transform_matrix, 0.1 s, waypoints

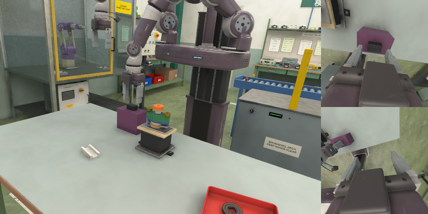R 325 -384 369, 0 -1 -100, 0 -100 1, 94. L 338 -139 153, 1 -1 -100, 8 -100 1, 68. Base. Camera 1006 547 438, -75 -58 -31, -63 77 7
right matrix: 1.000 0.000 -0.001 0.325 0.000 -1.000 -0.008 -0.384 -0.001 0.008 -1.000 0.369; gripper: 0.094
left matrix: 0.997 0.082 0.006 0.338 0.082 -0.997 -0.007 -0.139 0.005 0.007 -1.000 0.153; gripper: 0.068
base: 0.000 0.000 0.000

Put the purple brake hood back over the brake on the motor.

right matrix: 1.000 0.000 -0.001 0.325 0.000 -1.000 -0.001 -0.384 -0.001 0.001 -1.000 0.369
left matrix: 0.997 0.080 0.007 0.338 0.080 -0.997 -0.007 -0.139 0.006 0.007 -1.000 0.121
